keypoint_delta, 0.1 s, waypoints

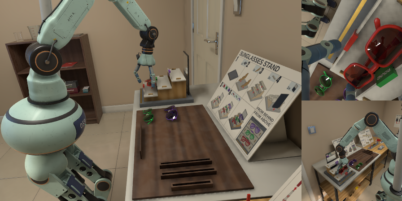R -63 368 1130, -17 98 -5, 98 18 6, 114, tips 0 -26 146, 75 40 144, -74 39 145. Base. Camera 473, -3 40 92, 100 9 0

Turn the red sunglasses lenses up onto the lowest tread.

R501514500515504501484498499t500500500i489499504m512498504 B500500500
